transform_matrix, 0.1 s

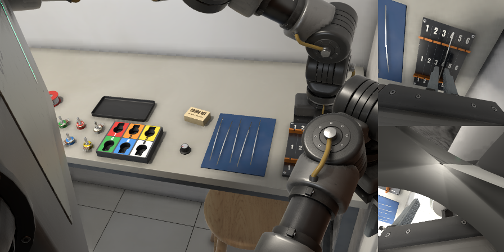R 527 -22 115, 0 0 -100, 0 -100 0, 110. L 623 178 41, 0 0 -100, 80 -60 0, 12. Camera 180 -326 682, 22 72 -66, 92 -38 -12
right matrix: 1.000 0.000 0.000 0.527 0.000 -1.000 0.000 -0.022 0.000 0.000 -1.000 0.115; gripper: 0.110
left matrix: 0.598 0.801 -0.003 0.623 0.801 -0.598 0.003 0.178 0.000 -0.004 -1.000 0.041; gripper: 0.012

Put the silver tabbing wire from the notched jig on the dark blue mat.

left matrix: 0.629 0.778 -0.001 0.624 0.778 -0.629 -0.002 0.177 -0.002 0.000 -1.000 0.035
